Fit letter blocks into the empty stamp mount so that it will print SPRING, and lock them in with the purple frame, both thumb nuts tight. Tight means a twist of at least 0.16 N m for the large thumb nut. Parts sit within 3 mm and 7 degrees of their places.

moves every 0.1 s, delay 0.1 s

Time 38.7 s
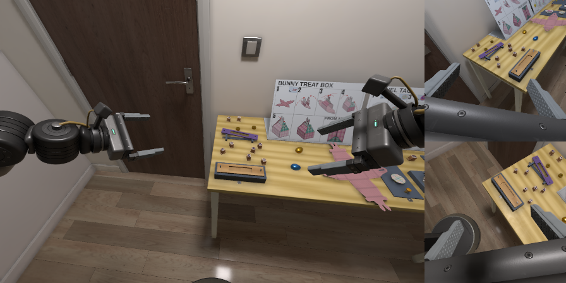C545 R557571316453579540548486586110e638497252 L456585346571541557545537418110e358588286

hold
R500497500 L500497500
R500491500e500491500 L500491500e500491500
R500481500e500482500 L500482500e500482500
R500473500e500475499 L500473500e500474501
R500471499e499474498 L500470499e500472503
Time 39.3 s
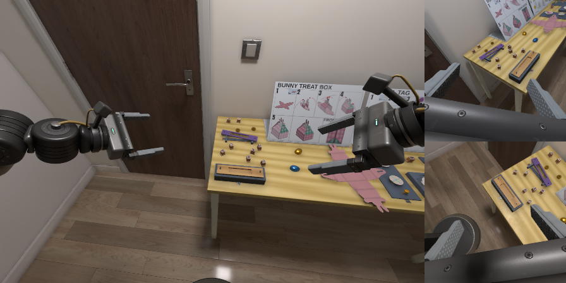C545 R557570316453579540548486586110e638498251 L455585346571541557544537418110e358588286

R500474499e499475498 L500474499e500474502
R500477500e500477500 L500477500e500477500
R500478500e500477501 L500478500e500478499
R500482500e501479504 L500482500e500481497
R500490500e501486504 L500490500e500488497
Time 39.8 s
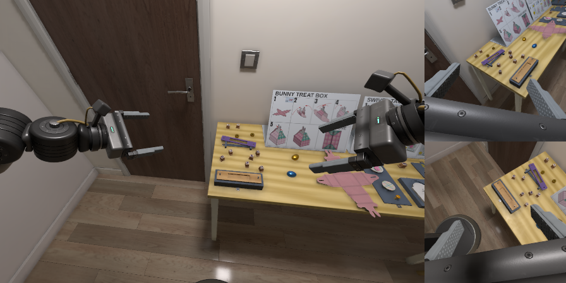C545 R557569316453579540548486586110e638498251 L455584346571541557544537419110e358588286

hold
hold
hold
R500499500
hold
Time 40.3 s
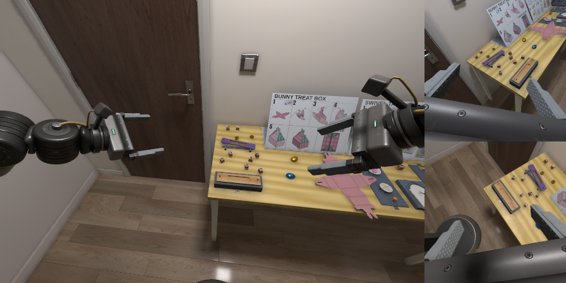C545 R557571316453579540548486586110e638497252 L455585346571542557544537418110e358588285

B502500497
B508500487
B518500472
L502501503 B528499457
R503502504 B537498443
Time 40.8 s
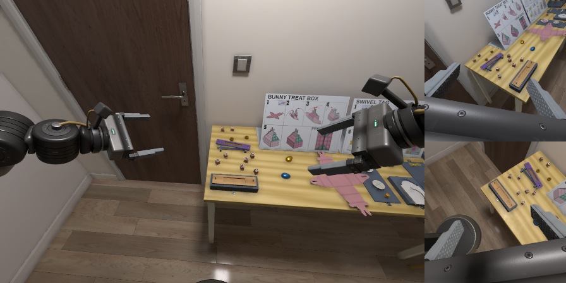C545 R557570317453579540548485586110e638497254 L456585347571541558545537419110e358588283

L504502505 B543497435
B547497430
B549497428
R501499498 B548497428
B545497431
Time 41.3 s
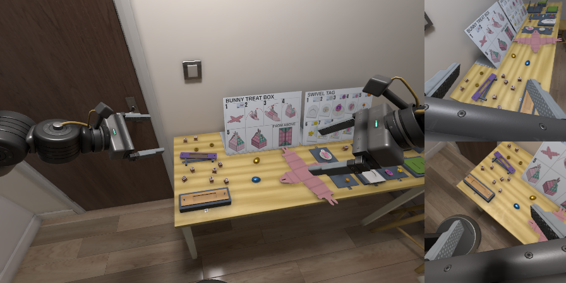C545 R557571316453579540548486586110e637498253 L456585347571541557544537418110e357588279

R501500500 L501499500 B539498440
B533498451
B524499464
B513499480
R498498497 L497499496
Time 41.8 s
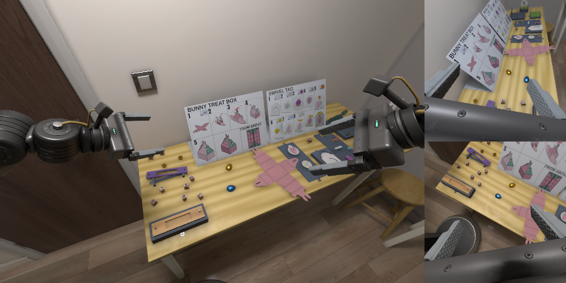C545 R557571316452579539548486586110e637498251 L456585346571542557544537418110e358588283

R497498497
hold
R499500500
hold
hold
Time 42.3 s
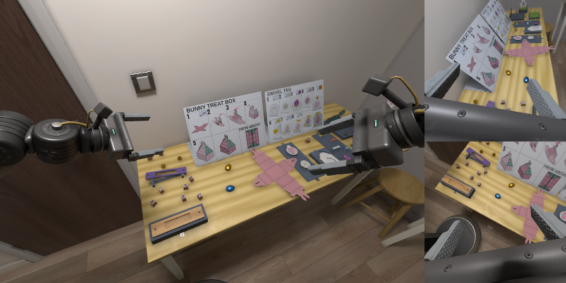C545 R557571316453579540548485586110e638497252 L456585346571541557544537419110e359588286

hold
hold
hold
hold
hold
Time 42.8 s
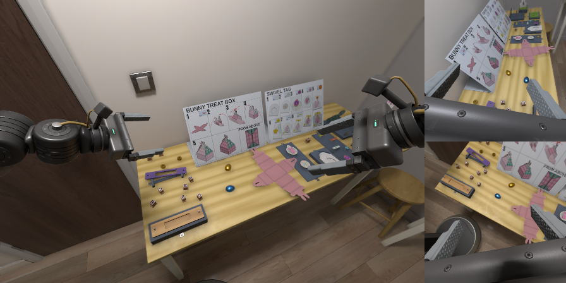C545 R557571316453579540548485586110e638497252 L456585346571541557544537419110e359588286

L503508500495499503460
L506518498490498505460
L511529497487497507460
L514539497487497507460e515497523
L518548498487497507460e515498521
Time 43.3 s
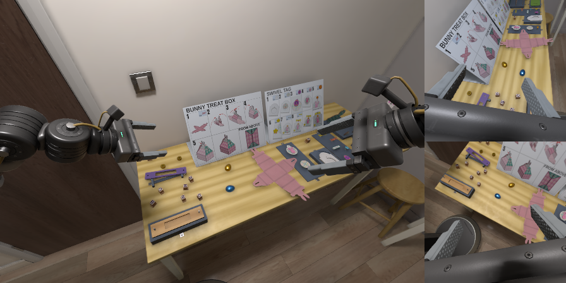C545 R557571316453579540548485586110e638497252 L459593346566553553545530416084e362586292

L520555497487496508461e519504522
L522558496488496508500e524508523
L522559495488496508500e528512522
L522558496488496508500e528510521
L522558496488496508500e531512521
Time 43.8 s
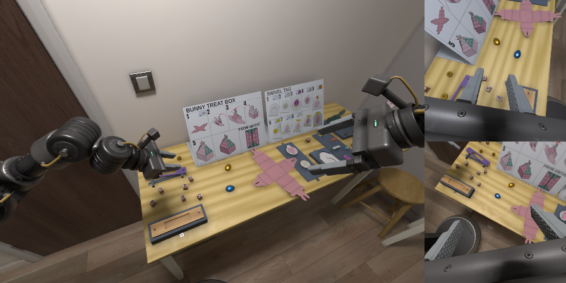C545 R557571316453579540548486586110e638497252 L468619344556570544547518413038e372589302

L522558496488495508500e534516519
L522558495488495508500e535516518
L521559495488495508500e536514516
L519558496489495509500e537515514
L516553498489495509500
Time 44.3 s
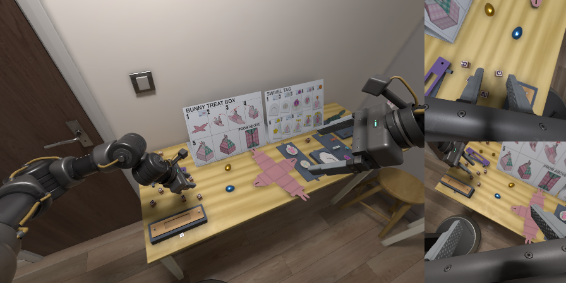C545 R557571316453579540548486586110e638497252 L479648342542584533552507415038e387596311

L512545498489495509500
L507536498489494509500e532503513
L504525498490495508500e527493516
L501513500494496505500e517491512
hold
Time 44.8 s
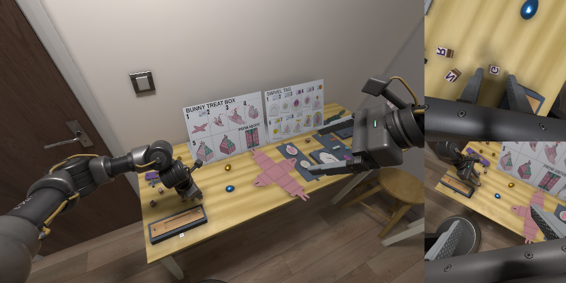C545 R557571316453579540548486586110e638497252 L483666342527594520558500419038e403599316

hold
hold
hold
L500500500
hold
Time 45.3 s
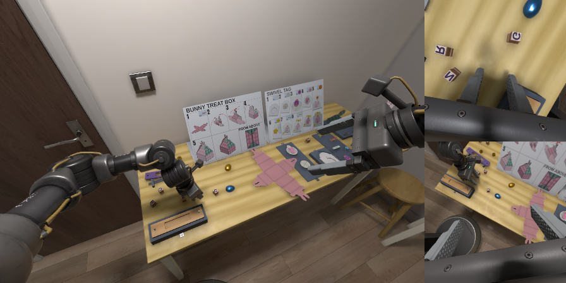C545 R557571316453579540548486586110e638497252 L483667342526594520559500420038e405598318

hold
L500495500499500501500
L501488500498499502500e507482513
L509483503497499503500e517470521
L520483506497498504500e530464526
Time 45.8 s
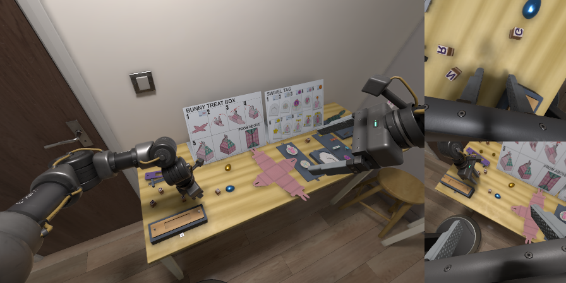C545 R557571316453579540548486586110e638497252 L484664342525595518560500420038e406596319

L531488509497498504500e541465525
L537494510497498504500e548468522
L537502511497498504500e549477515
L534509511497498503500
L525515509498498503500
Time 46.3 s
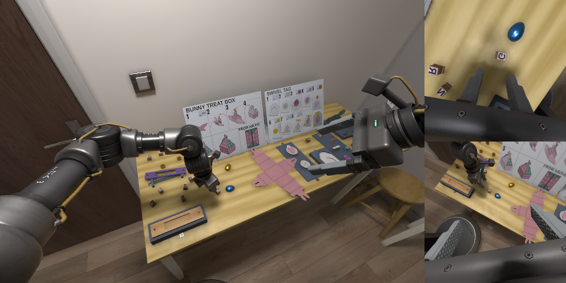C545 R557571316453579540548486586110e637497252 L498661346518597514563500422038e425581330

L514518505498498503500
L505515502498499503500
L501508500
L500502500500500500500
hold
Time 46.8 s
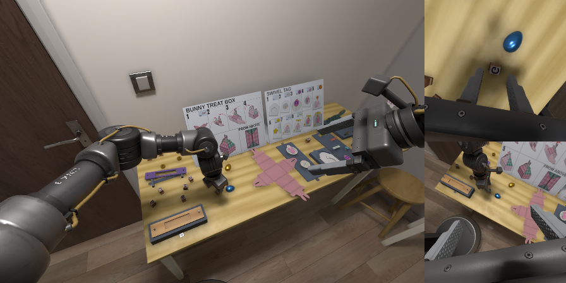C545 R557571316453579540548486586110e638497252 L504667348514598511564500423038e437583330

hold
L501507500
L502515501
L502521501
L501520501
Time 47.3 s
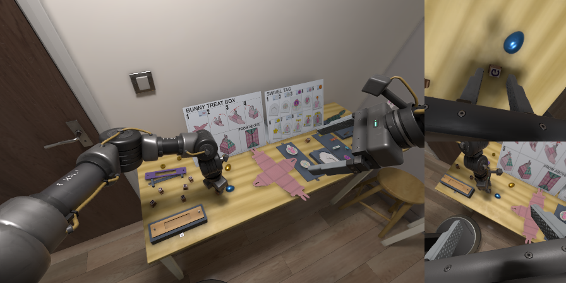C545 R557571316453579540548486586110e638497252 L504671349514598512564500423038e437584329

L500517501
L501512501
hold
hold
L500500500
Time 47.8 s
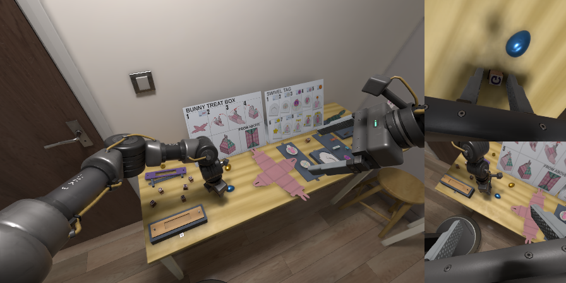C545 R557571316453579540548486586110e638497252 L505677349514598512564500423038e439588328

L500500500500500500476
hold
hold
hold
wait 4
L500492500
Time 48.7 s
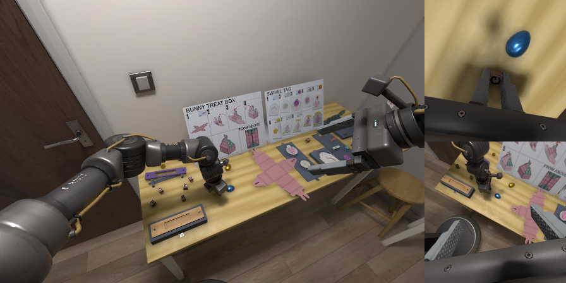C545 R557571316453579540548486586110e638497252 L505677349514598512564500423018e439588328

L500485500500499500500
L499480500499494500500
L498481499498489500500
L497480498497484500500
L496481497496480500500e501483506
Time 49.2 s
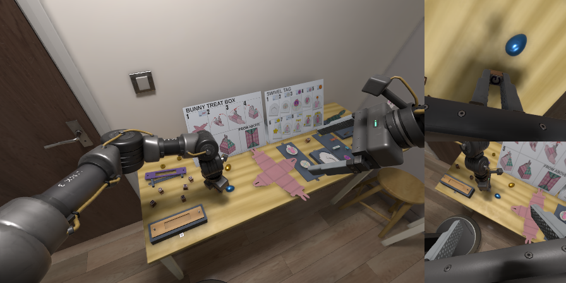C545 R557571316453579540548486586110e638497252 L504670349513598512571499430018e438585329

L494482495496479500500e501476508
L491484493496478501500e499472508
L489486491496478501500e497474507
L487488490496478501500e496476506
L485490489496478501500e492482504
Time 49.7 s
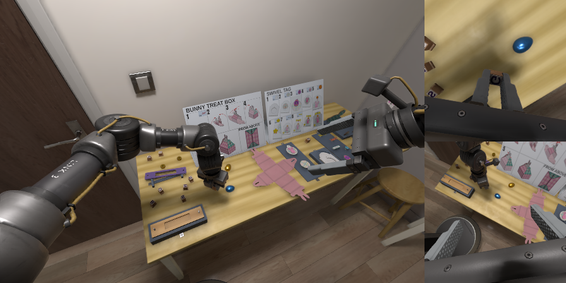C545 R557571316453579540548486586110e638497252 L501662346509599510591496459018e438575332

L485492488496478501500e491484503
L484494488497478501500e490489502
L485495487497479501500e491489502
L484495488497478501500e492488502
L484496487497478501500e494486502
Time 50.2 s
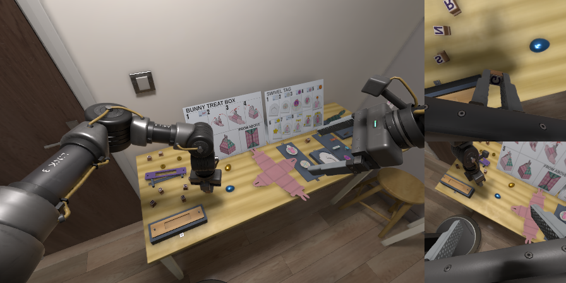C545 R557571316453579540548486586110e638497252 L493659340505600507600495494018e434568333

L484496487498478501500e494485502
L484496487498478501500e493491501
L484496487498478502500e491497500
L484496487498478502500e493493501
L485497488498479502500e495490501
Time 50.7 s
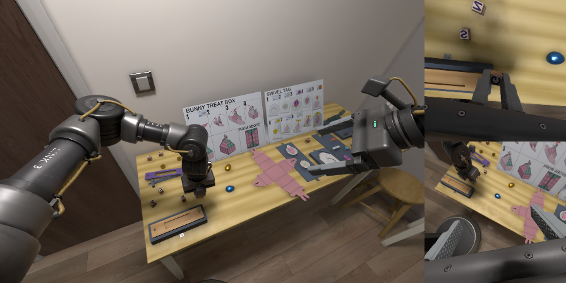C545 R557571316453579540548486586110e638498252 L486657334501600504595498531018e430564334

L484497488498479502500e493490501
L485496488498478502500e493493500
L484497487499478502500e496490500
Re500499501 L484496487499478502500e495488500
L484497487499478502500
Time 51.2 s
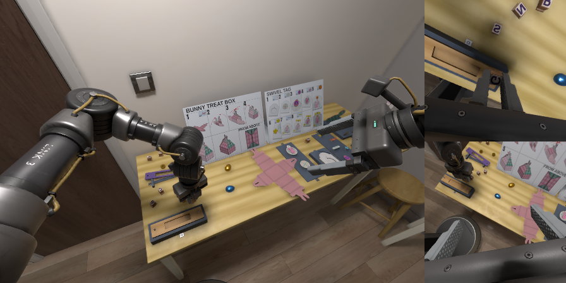C545 R557571316453579540548485586110e638498252 L478656328497600502578501562018e427560334

L484497487499478502500
L484495488500478502500e494492500
L484496488500479503500e497487500
Re500499501 L484496487500479503500e497489500
Re499498501 L485496487500478503500e494495499
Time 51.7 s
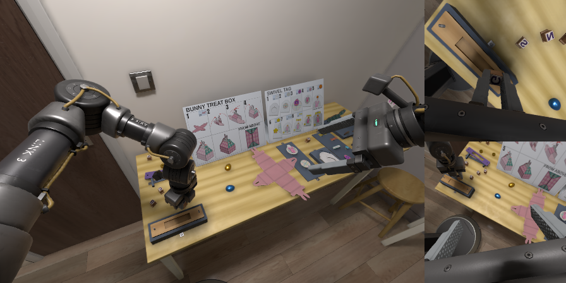C545 R557571316453579540548486586110e638498252 L470654322493600500551504586018e424556334

L483499487500478503500e492501499
L484497488500478503500e492500499
L484498487500478503500e492501499
Re500502498 L483500486501478503500e494498499
L484501487501479503500e498492500
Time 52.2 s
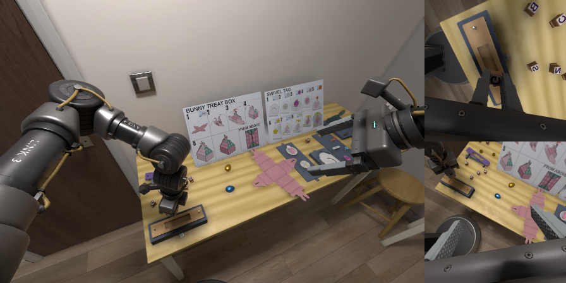C545 R557571316453579540548486586110e638497252 L463652316489599497516505599018e421554334

L485504488501479503500e500494501
L486508489501478504500e498503500
L489513491501478504500e498511500
L491516494502479504500e501514500
L495518496502481503500
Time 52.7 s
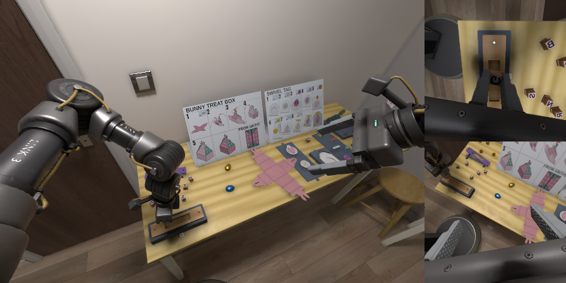C545 R557571316453579540548486586110e638497252 L456656311485599494480503598018e420554334

L497519497502484503500
L499518499
L499516500501496500500
L500510500
L499504500500500500500
